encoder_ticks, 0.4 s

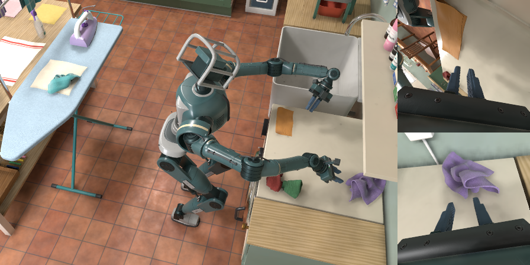R joints 107 29 -122 75 -110 30 54, 718 -165 918, 77 17 -62, 23 -97 1, 40. L joints 86 27 -69 35 119 -113 121, 555 205 937, -38 -63 -68, 87 2 -50, 16. Torso joints 284. Base. Camera 309 -1239 2458, -14 60 -79, 97 24 0
3268,2376,657,2897,793,2390,2660,40,3025,2350,1258,2444,3403,761,3428,16,284,0,0,2048

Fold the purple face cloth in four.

3202,2320,667,2784,824,2354,2610,40,3025,2350,1258,2444,3403,761,3428,16,284,0,0,2048
